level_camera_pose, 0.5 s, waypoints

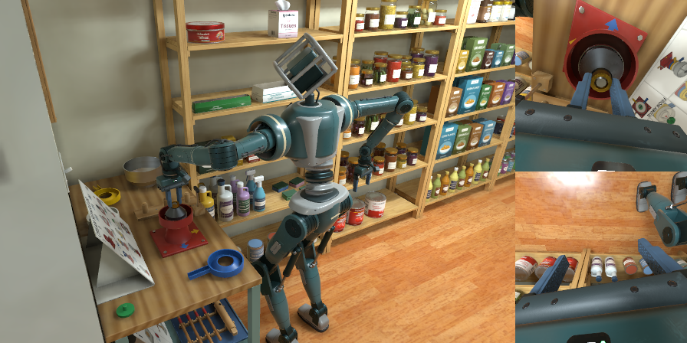R 560 995 1827, 0 100 -1, -72 0 -69, 110. L -324 794 1318, -1 100 0, -79 0 -61, 30. Base. Camera 1751, 0 45 89, 100 0 0
R640749707500600499428500431110 L419699579499600500421500439030 B500500500

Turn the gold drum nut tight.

L419699579500600499408500538018
